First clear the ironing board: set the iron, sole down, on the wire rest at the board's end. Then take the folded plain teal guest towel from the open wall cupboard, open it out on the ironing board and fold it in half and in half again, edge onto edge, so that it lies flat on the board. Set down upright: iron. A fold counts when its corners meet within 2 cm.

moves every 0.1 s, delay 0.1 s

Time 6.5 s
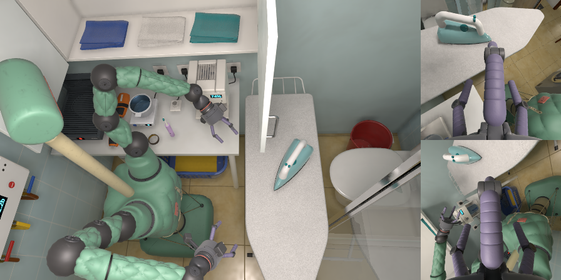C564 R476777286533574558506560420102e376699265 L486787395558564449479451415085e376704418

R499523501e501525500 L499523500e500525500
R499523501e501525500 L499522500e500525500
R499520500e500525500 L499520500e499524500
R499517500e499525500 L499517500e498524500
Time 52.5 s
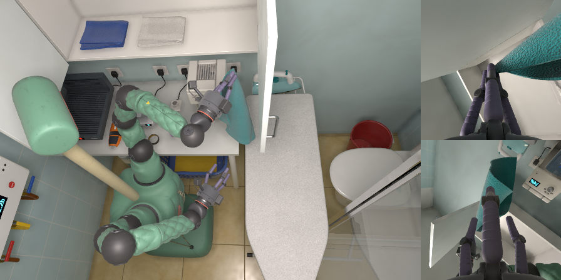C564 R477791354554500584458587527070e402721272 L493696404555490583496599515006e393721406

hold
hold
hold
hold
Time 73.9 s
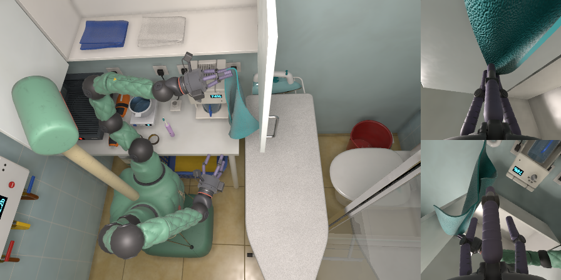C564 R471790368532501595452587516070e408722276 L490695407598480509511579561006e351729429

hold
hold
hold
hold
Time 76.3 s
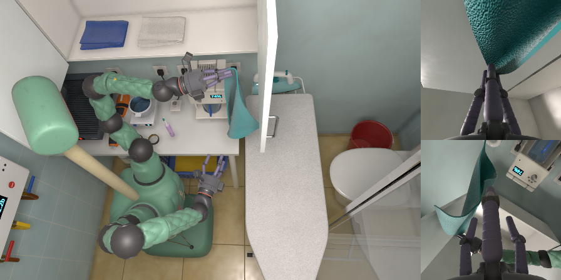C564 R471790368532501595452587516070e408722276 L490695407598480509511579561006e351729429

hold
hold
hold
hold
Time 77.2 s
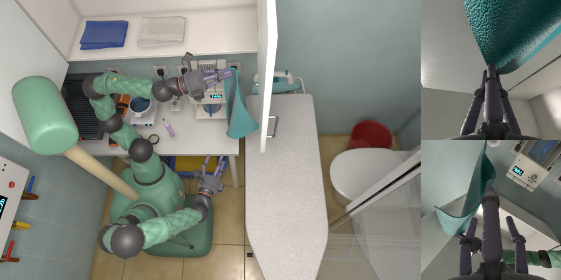C564 R471790368532500595452586516070e408722277 L490695407598480509511579561006e351729429

R503504509511493512500 L499498499
R504504511512492513500
R504504511513492514500
R504504511514492515500
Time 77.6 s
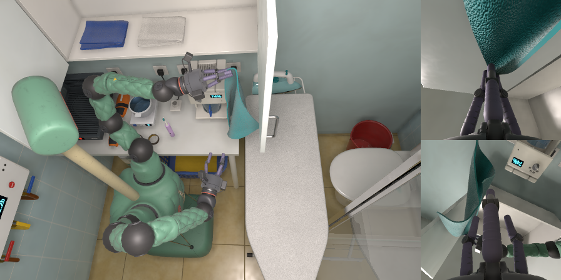C564 R473792371526493596441578521053e416726279 L491695407598480509511579561006e351729429

R504504511514492515500
R504504511514492515500
R504505511513492515500
R504505510513492515500
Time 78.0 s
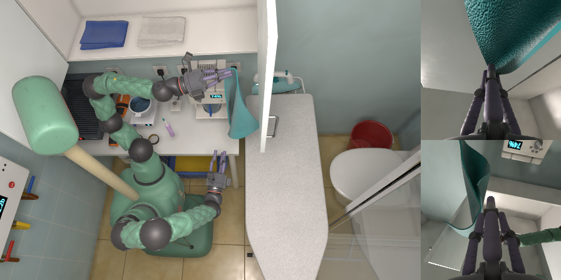C564 R475793375518481596425561526034e428732283 L491695407598480509511579561006e351729429

R504504510513492514500
R504504510514492514500
R504504511514492514500
R504504511514491515500
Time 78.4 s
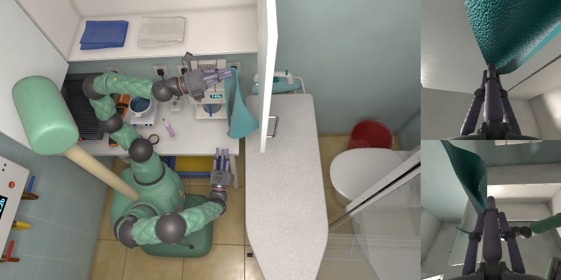C564 R477796380512466593412539526034e440743291 L491695407598480509511579561006e351729429

R505504510513491515500
R505504510513492515500
R505504510513492515500
R504504510513492514500
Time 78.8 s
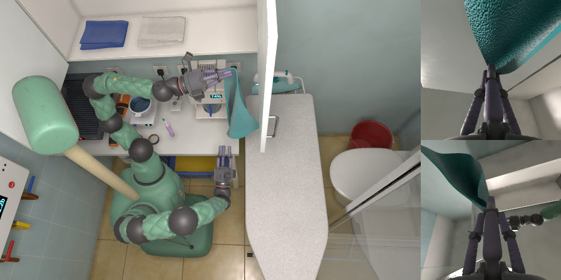C564 R479798384510453588404517521034e447751298 L491695407598480509511579561006e351729429

R503503508511494512500
R502502505509495509500
R501500502
hold
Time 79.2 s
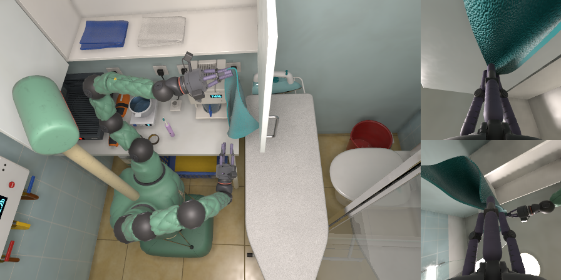C564 R480799387511444582401502514034e450756303 L491695407598480509511579561006e351729429

hold
hold
hold
R504494508
R508490516
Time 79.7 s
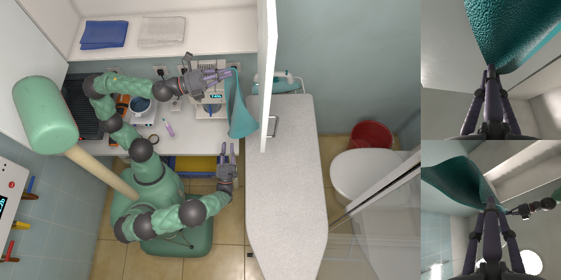C564 R481799387511443581401500513034e451757303 L491695407598480509511579561006e351729429

R510486523
R508485524
R505484523
R502484521
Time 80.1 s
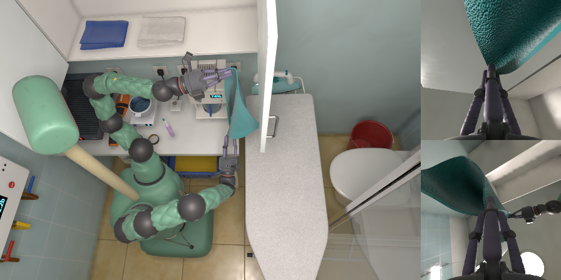C564 R485794397511443581401501513034e450755310 L491695407598480509511579561006e351729429

R500484519
R499485517
R500489511
hold
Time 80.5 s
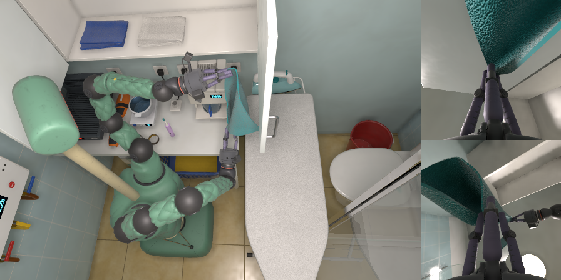C564 R485790403511443581401501513034e448753313 L491695407598480509511579561006e351729429

hold
hold
hold
hold
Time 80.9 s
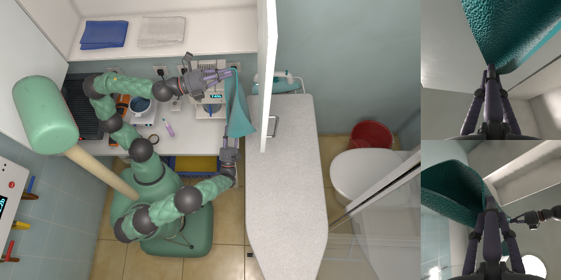C564 R485790403511443581401500513034e447753314 L491695407598480509511579561006e351729429

hold
hold
hold
hold
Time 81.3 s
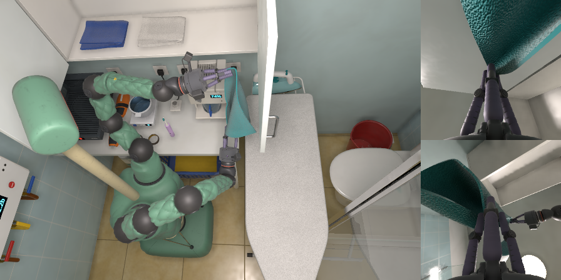C564 R485790403511443581401500514034e447753314 L491695407598480509511579561006e351729429

hold
hold
hold
hold
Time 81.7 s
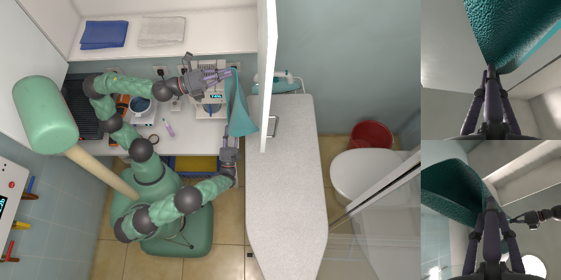C564 R485790403511443581401500514034e447753314 L491695407598480509511579561006e351729429

hold
R499498499500500500466
hold
hold
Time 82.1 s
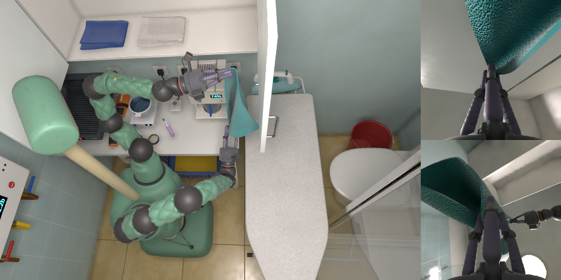C564 R485790403511443581401500514034e447753314 L491695407598480509511579561006e351729429

hold
hold
hold
hold
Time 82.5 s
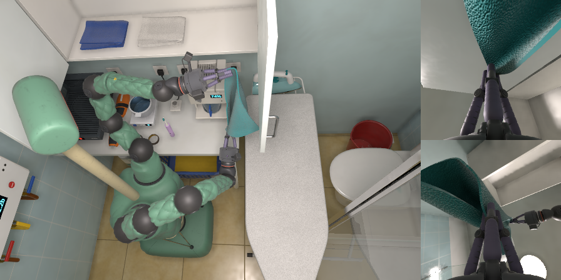C564 R485790403511443581401500514007e447753314 L491695407598480509511579561006e351729429

hold
hold
hold
hold
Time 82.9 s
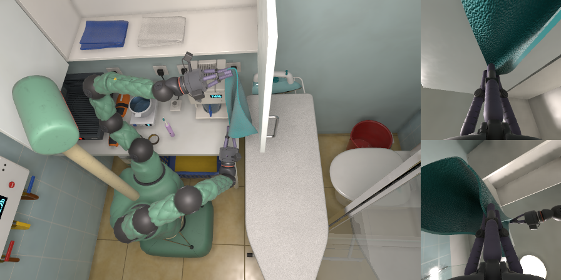C564 R485789403511443581401500514006e447753314 L491695407598480509511579561006e351729429

hold
hold
hold
hold
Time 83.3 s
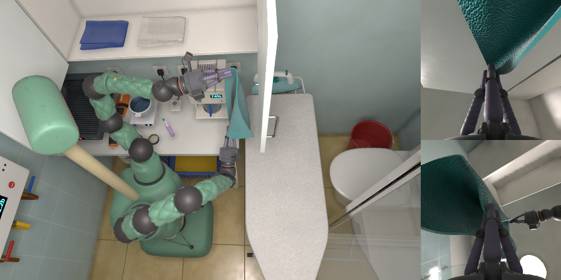C564 R485790403511443581401500514006e447753314 L491695407598480509511579561006e351729429

hold
hold
hold
hold
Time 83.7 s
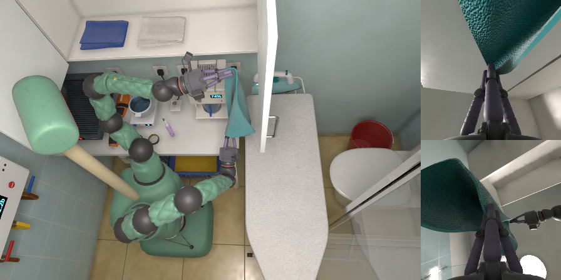C564 R485790403511443581401500514006e447753314 L491695407598480509511579561006e351729429

hold
hold
hold
hold
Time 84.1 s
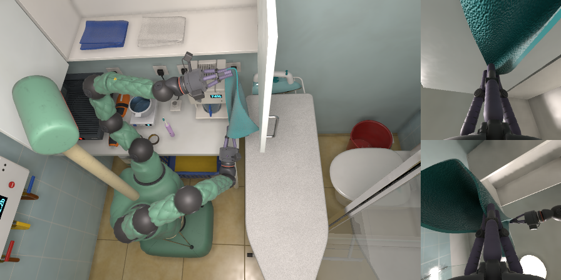C564 R485790403511443581401500514006e447753314 L491695407598480509511579561006e351729429

hold
hold
hold
hold
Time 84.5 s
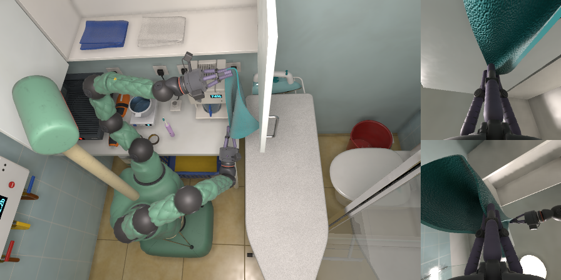C564 R485790403511443581401500514006e447753314 L491695407598480509511579561006e351729429

hold
hold
hold
hold
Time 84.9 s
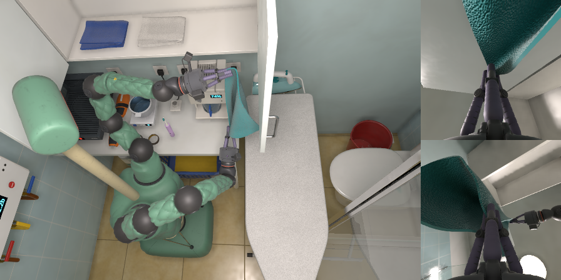C564 R485790403511443581401500514006e447753314 L491695407598480509511579561006e351729429

hold
hold
hold
hold
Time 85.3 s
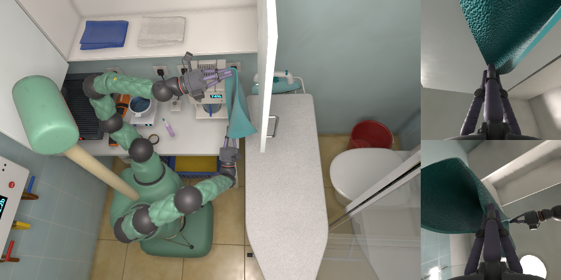C564 R485790403511443581401500514006e447753314 L491695407598480509511579561006e351729429

hold
hold
hold
hold
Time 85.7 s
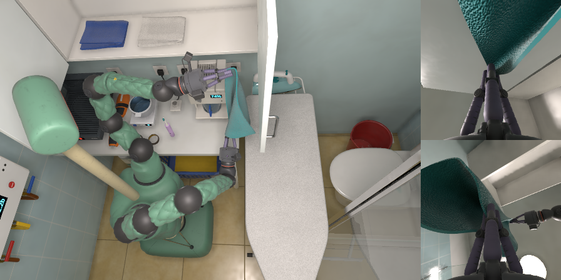C564 R485790403511443581401500514006e447753314 L491695407598480509511579561006e351729429

hold
hold
hold
hold
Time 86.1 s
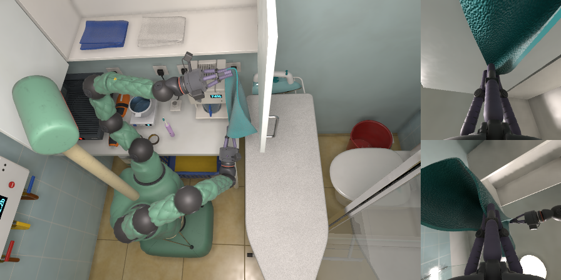C564 R485790403511443581401500514006e447753314 L491695407598480509511579561006e351729429

hold
hold
hold
hold
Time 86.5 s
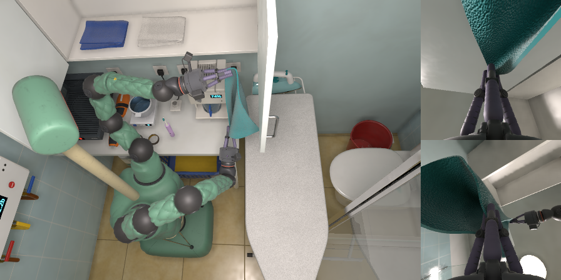C564 R485790403511443581401500514006e447753314 L491695407598480509511579561006e351729429

hold
hold
hold
hold
